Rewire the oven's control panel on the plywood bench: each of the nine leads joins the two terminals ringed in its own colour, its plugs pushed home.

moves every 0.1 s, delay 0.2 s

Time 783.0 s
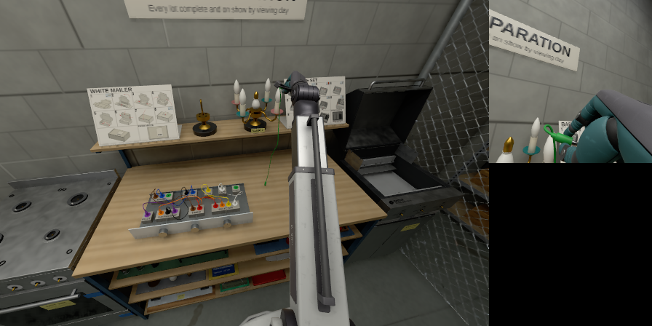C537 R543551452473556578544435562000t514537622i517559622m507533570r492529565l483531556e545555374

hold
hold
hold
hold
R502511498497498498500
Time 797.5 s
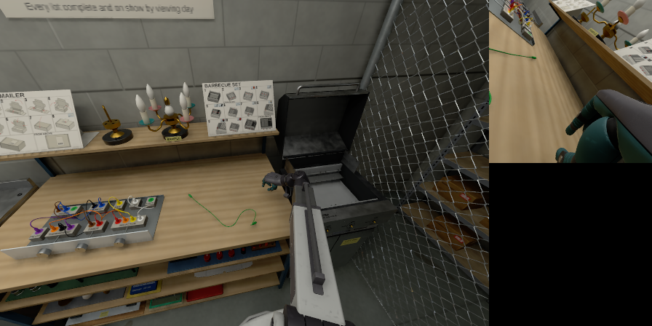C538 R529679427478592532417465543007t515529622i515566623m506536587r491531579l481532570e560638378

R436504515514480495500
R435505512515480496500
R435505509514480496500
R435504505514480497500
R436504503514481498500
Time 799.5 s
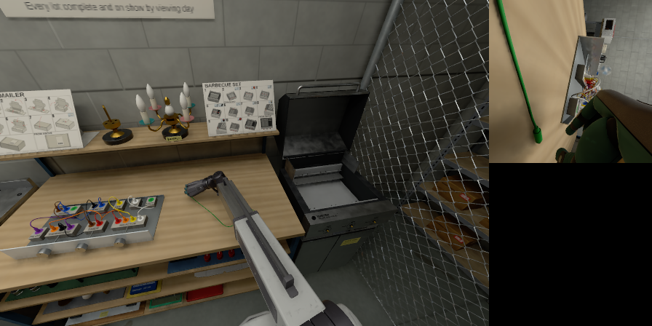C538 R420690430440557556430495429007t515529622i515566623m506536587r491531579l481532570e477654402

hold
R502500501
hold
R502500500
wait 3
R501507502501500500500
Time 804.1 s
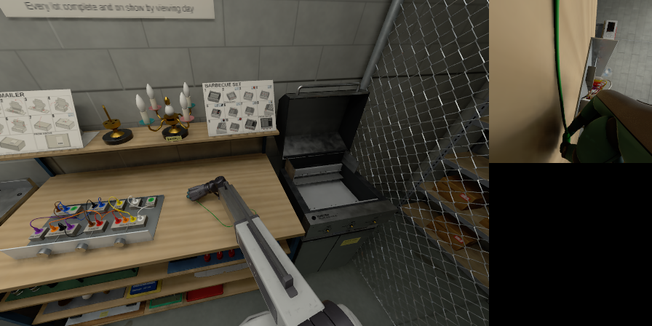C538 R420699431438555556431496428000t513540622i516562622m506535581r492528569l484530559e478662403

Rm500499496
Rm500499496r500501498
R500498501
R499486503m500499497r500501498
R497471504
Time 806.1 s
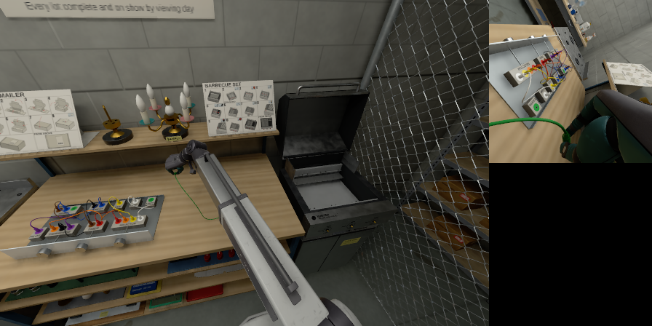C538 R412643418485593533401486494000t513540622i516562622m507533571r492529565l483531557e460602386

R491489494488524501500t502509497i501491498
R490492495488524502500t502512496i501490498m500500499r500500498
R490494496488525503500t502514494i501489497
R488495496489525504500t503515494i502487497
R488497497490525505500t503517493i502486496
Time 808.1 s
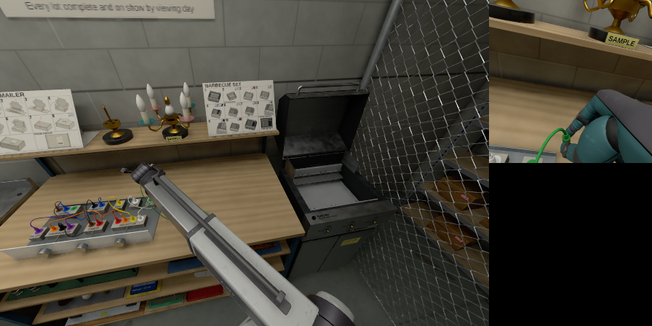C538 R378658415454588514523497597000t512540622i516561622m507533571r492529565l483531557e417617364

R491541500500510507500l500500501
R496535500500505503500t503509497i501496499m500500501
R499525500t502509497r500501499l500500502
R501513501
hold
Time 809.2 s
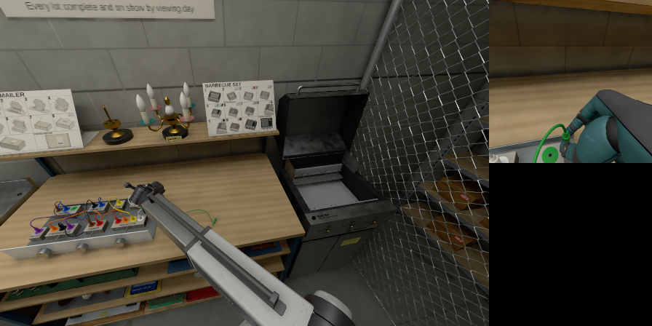C538 R372679416448583521539501592000t513540622i516562622m507533571r492529564l483531557e410636363

R492511504t502514495
R498510502t503515494i501489497
R501508501
R501505500
hold
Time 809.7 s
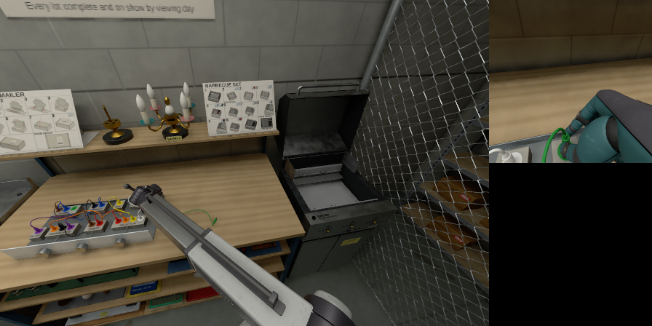C538 R367687418445581518539506592000t512539623i517560622m507533571r492529564l483531557e406643366

hold
hold
R501500502496500501500
R502500503492500502500
R502501503493500502500
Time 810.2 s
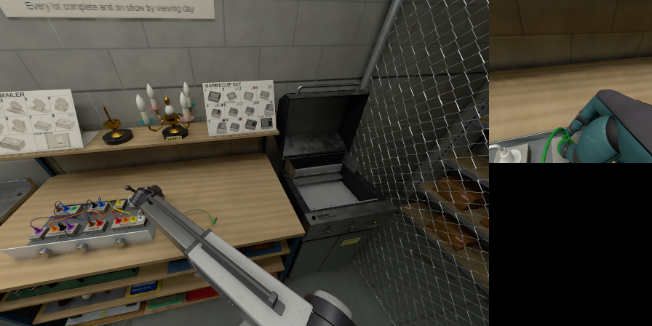C538 R367688418444582516539508592000t512540623i517560622m507533571r492529564l483531557e406643367

R501502502
R500503501
R501503500
R501504500
R501505501t505518492i502486496r499500498
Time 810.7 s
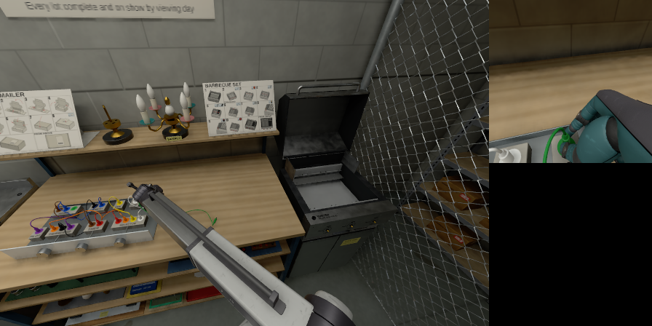C538 R367688418443581511538514591000t512540623i517560622m507533571r492529564l483531557e406642370

R500506501t505521491i502483495
R500508501t505524489i503480493
R500509501t504526487i503477491
R500509501t505529485i504474490
R500509501t504530484i502473489
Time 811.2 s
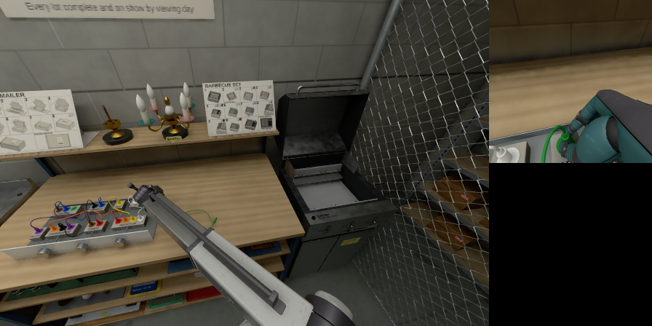C538 R367690418443581512538514591000t514540622i518560622m507533571r492529564l483531557e406643370

hold
Rt505531482i505474489
hold
Rt506534479i506469486
R499507500t506536478i507465484
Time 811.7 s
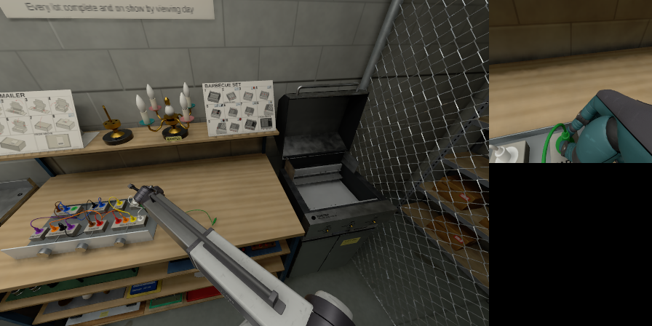C538 R367691419443581512538514591000t515541622i516561622m507533571r492529564l483531557e406644370

R499508500t506536477i507464483
R499510500
R499512500t506536476m500500499
hold
hold
hold
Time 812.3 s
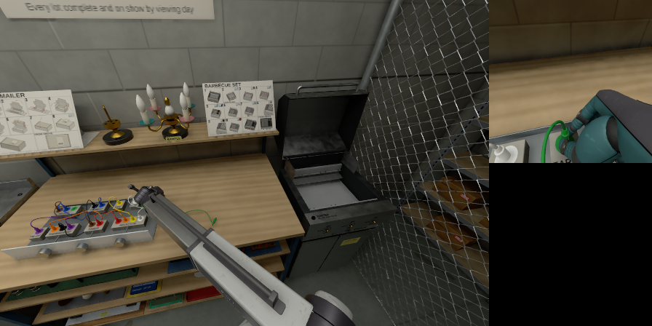C538 R367692418443581512538514591000t517542621i516561622m507533571r492529564l483531557e406645370

R498506501t503528484i505472489r500500499
R498504501t500510496i501490498l501500500
R498502501t500499500i501500500r499500500l499500500
R499501502i501500500r499500500l500500501
Ri500501500r499500500l500500501
Rt500500499r501500500l501500500
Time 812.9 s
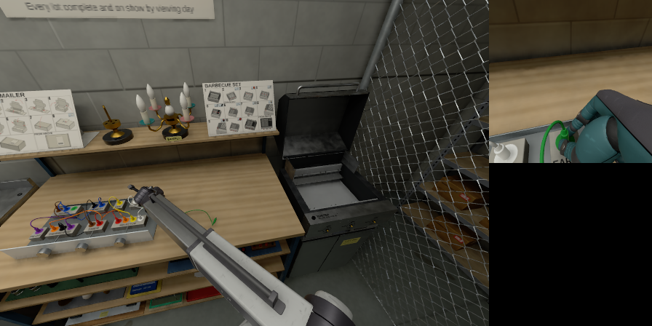C538 R367692418443581512538514591000t517541622i516563622m507533570r492529564l482530557e406645370

Rt500498499i499503500
Rt500494499i499505500m500500504r500500503l501500504
Rt499490500i499506500m500501506r499501506l501500506
Ri499507500m499502511l500501509
Rt499495501i499506500m500501506l500501505
Ri499506500m500500507r500501503
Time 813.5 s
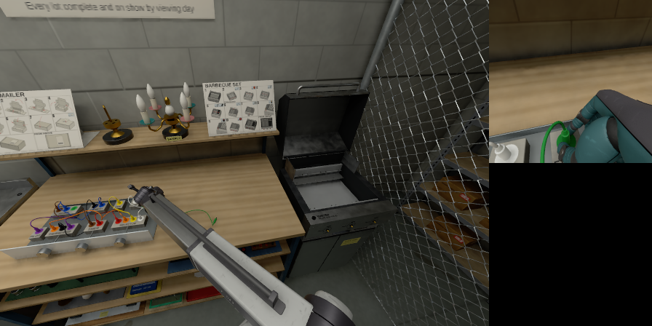C538 R367692418443581511538514591002t516533621i515567623m507533575r492530569l482530561e406645370

Rm500501506r500501503l500501502
Rr500501503l500501503
Rr500501503
Rm499501502l500501502
Rr500500502l500501502
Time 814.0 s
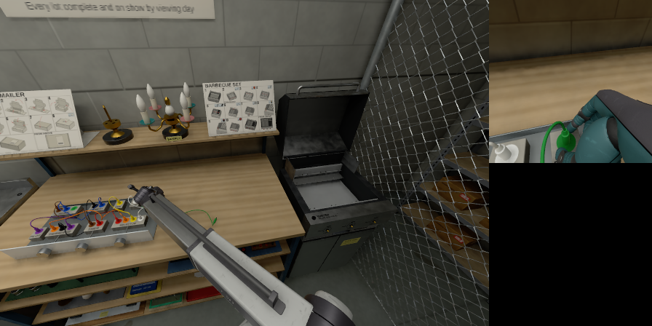C538 R367692418443581511538514591008t515529622i515570623m507535585r492531574l482532566e406645370

Rm500501501r500500503l501501504
Ri499502500
Rl500500501
Rl500500501
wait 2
Rt500497500i500502500
Rt500498500
Rt500497500i500499500
hold
Ri500498500
R500501500
hold
R502499500t500502500i500501500
R509488499t500503500i500498500
R516474498
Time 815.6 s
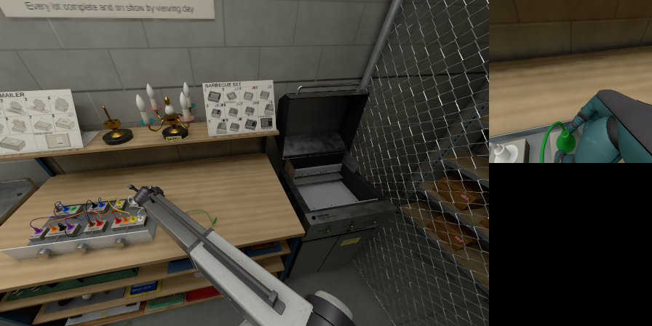C538 R367692418443581512538514591011t515526622i515569623m507536587r492532579l482532570e406645370

R521456501500500499500
R523446506500498498500t500501500i500501500
R533452515500495495500t500506498i500496499m500499498r500499498l501500499
R545464523500492493500t499500500i500499500m499500500r500500499l500500501
R554475528501489492500t500502500l500500501
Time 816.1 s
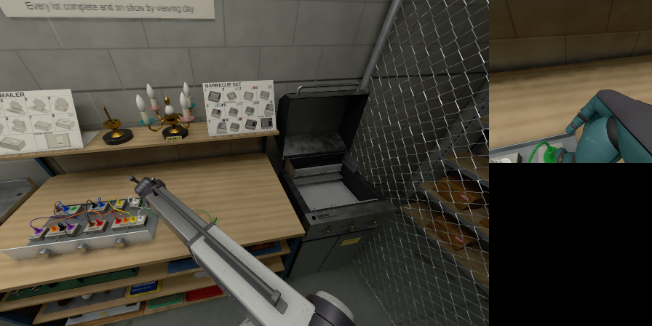C538 R375675418444582511538514592007t515529622i515567623m507536587r492532579l482532570e414630369

R558482528501488491500t501504499i501497500m500499498r500499497l500500499
R559487525501488491500t501510497i501491498m501498496r500499496l501499496
R561489522501487491500t500497501i500501500m500500501r499500500l500500501
R563492520501487491500r500500502l500501502
R563494518502487492500i499506501
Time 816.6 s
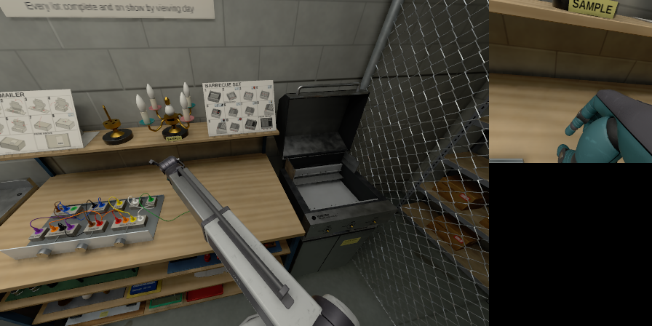C538 R406661431457590501518507598000t516537620i516561622m506535584r492531576l482532568e444615384

R564496515502486492500i500501500m500501501
R564498512502486491500i499500500
R565501510503485491500
R565503508503485492500
R565506505503485492500
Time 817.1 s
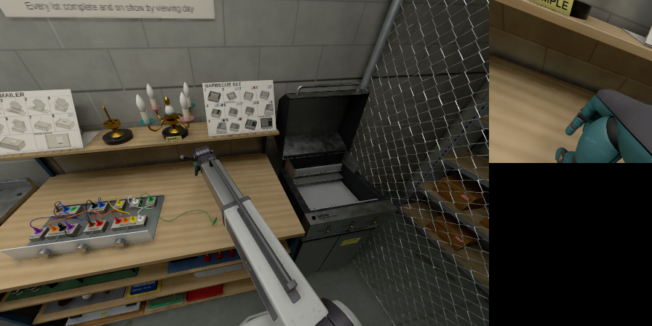C538 R437659438470595496496503600006t515529622i516565622m506536587r492531579l482533570e468612391

R565508502503485492500
R565509500503485493500
R564510498504485493500
R558511497504486494500
R549511496504488495500
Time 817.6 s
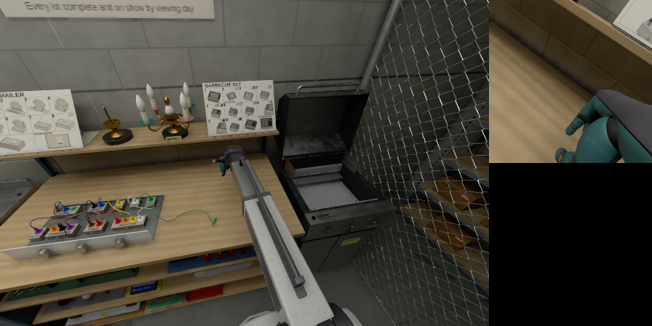C538 R472662440485599495469500595007t515529622i515566623m506536587r492531579l482533570e499614393

R537511496503490496500
R525509496502493497500
R513505498
R504501500
hold
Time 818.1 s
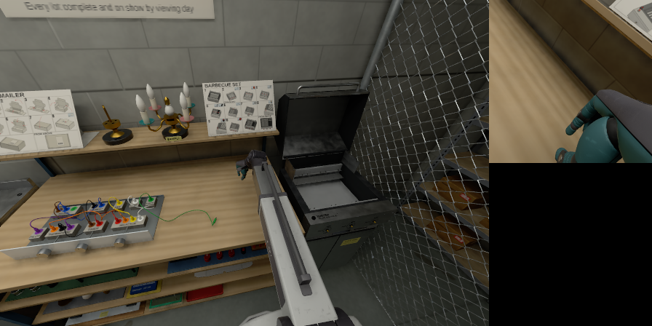C538 R497668437493600500449496586007t515529622i515566623m506536587r492531579l482533570e520619390

hold
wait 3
R499501500
hold
R500500501
hold
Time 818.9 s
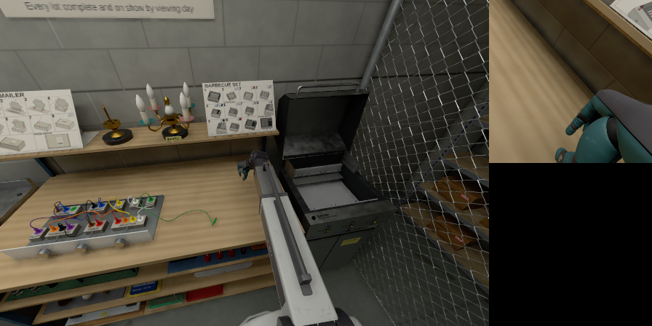C538 R497668437494600500449497586007t515529622i515566623m506536587r492531579l482533570e520619390

hold
B500501500
B499505500
B499510500
B498515500
B497520500
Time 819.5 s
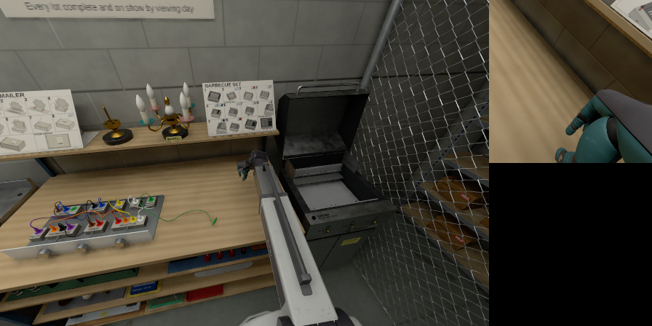C538 R496668437493600500450497586007t515529622i515566623m506536587r492531579l482533570e519619390

B497525500
B496530500
B495535500
B495539500
B495543500
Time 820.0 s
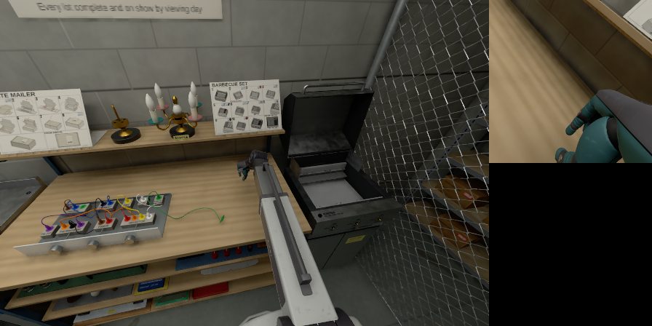C538 R493671437493600500449497586007t515529622i515566623m506536587r492531579l482533570e515621389

B494547500
B493551500
B493554500
R500500500 B492556500
B492559500
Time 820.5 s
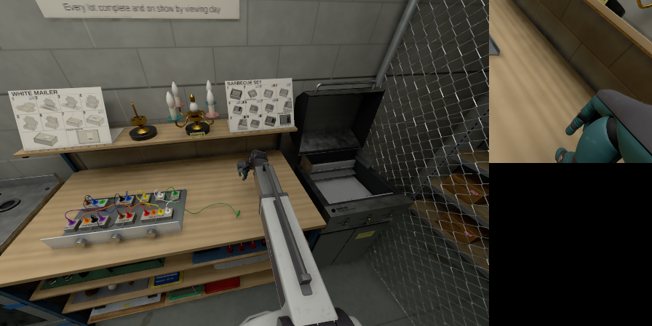C538 R494670436493600500449497586007t515529622i515566623m506536587r492531579l482533570e517621390

B492561500
B492563500
B491564500
B491564500
B492564500
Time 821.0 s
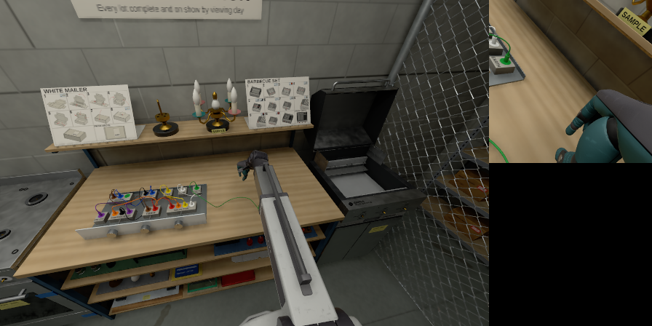C538 R491672434493600500448497585007t515529622i515566623m506536587r492531579l482533570e512623386

B492565500
B492564500
B491563500
B492561500
B492559500
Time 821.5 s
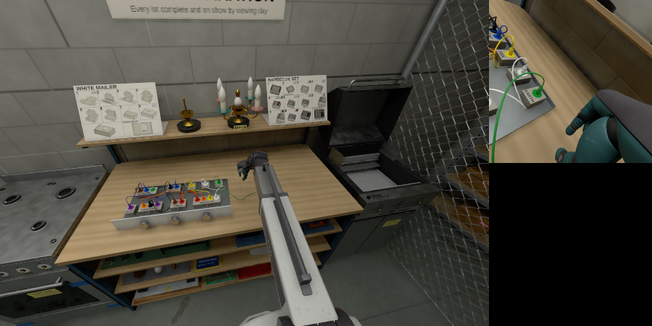C537 R490663440494600500448497585007t515529622i515566623m506536587r492531579l482533570e511614392

B492557500
B493555500
B493552500
B494549500
B494544500
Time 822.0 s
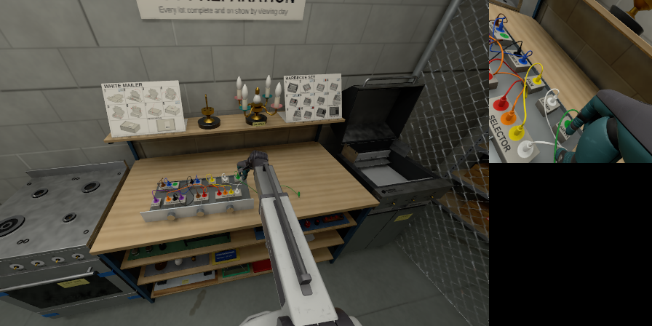C538 R489671432494600500448497585007t515529622i515566623m506536587r492531579l482533570e511622385

B495540500
B495536500
B496532500
B496527500
B497522500
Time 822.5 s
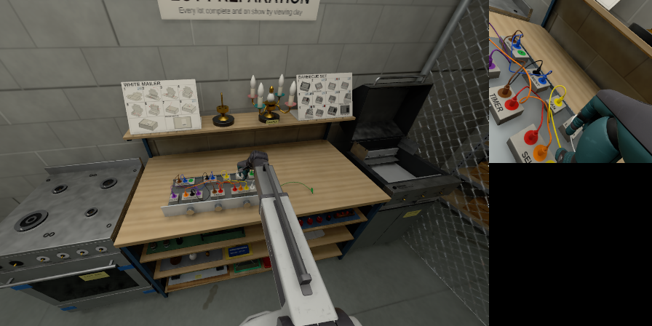C538 R489672431494600500448497586007t515529622i515566623m506536587r492531579l482533570e512623384

B498517500
B498512500
B499507500
hold
hold
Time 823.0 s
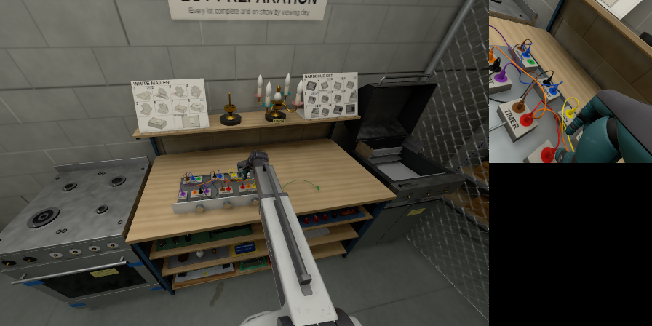C538 R500672434494600500449497586007t515529622i515566623m506536587r492531579l482533570e524623387

hold
hold
R513497506503497499500
R529494512505493497500
R546493516508489496500
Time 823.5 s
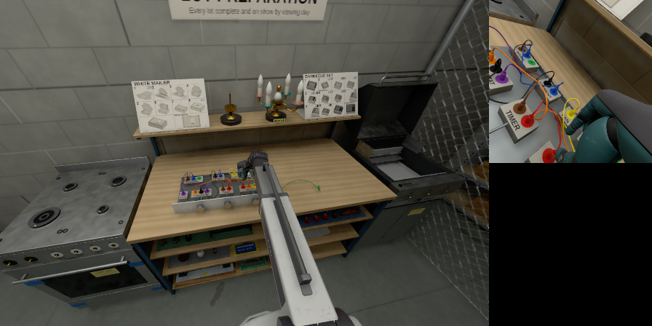C538 R501672434494600501449496586007t515529622i515566623m506536587r492531579l482533570e526623388

R556494518510487495500
R561496518511486494500
R562499517512487494500
R563501514513488493500
R564502512513488493500
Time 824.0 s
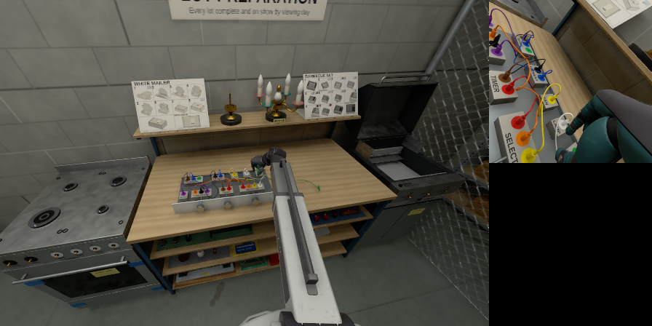C538 R528668443500598517431488571007t515529622i515566623m506536587r492531579l482533570e551622393

R564504509513488492500
R563506507513489492500
R564508505514491492500
R563510503514492491500
R563512500514492491500
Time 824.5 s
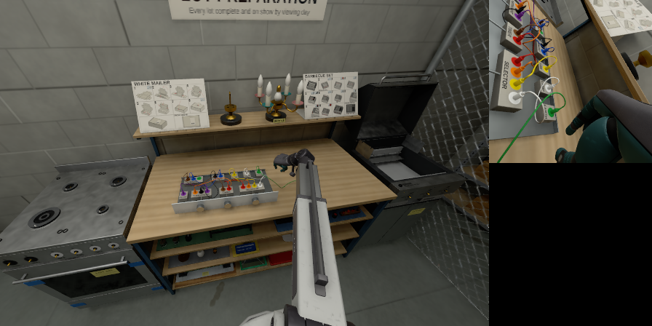C538 R559670448506592539417483553007t515529622i515566623m506536587r492531579l482533570e575626393

R563513497514493491500
R563515494514494490500
R562517492513494490500
R561518489513495490500
R558520487513497490500
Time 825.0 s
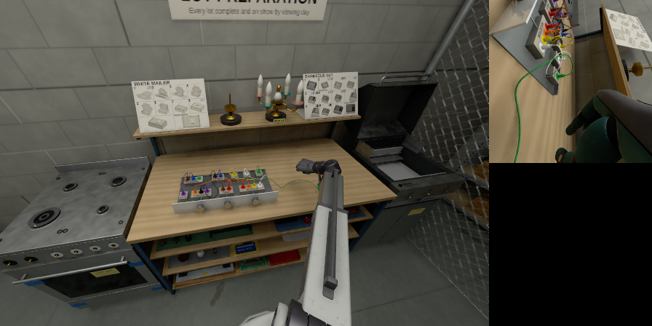C538 R597677448514574565407486535007t515529622i515566623m506536587r492531579l482533570e609639385

R550522486512498490500
R539525488509498492500
R523524493505499495500
R509521498
R501513499
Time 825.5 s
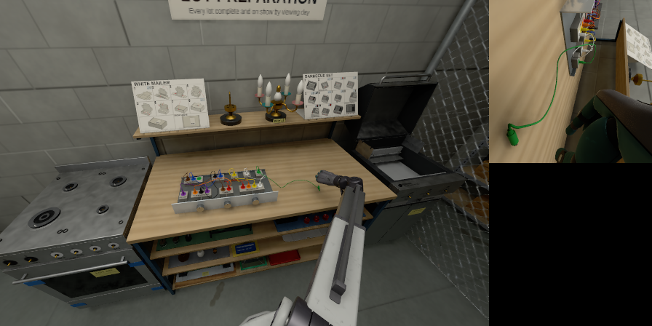C538 R624688441520556580404495528007t515529622i515566623m506536587r492531579l482533570e627654376

R499504500
hold
R499500501
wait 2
R499500501
hold
